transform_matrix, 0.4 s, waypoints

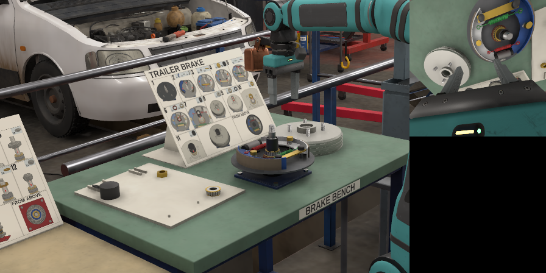R 466 -206 995, 0 1 -100, 34 94 1, 71. Camera -313 1446 1466, 51 -81 -30, -85 -52 -5
matrix: -0.942 0.337 0.002 0.466 0.337 0.941 0.009 -0.206 0.001 0.009 -1.000 0.995; gripper: 0.071

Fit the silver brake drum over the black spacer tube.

matrix: -0.957 0.289 -0.003 0.476 0.289 0.957 0.003 -0.354 0.004 0.002 -1.000 0.988
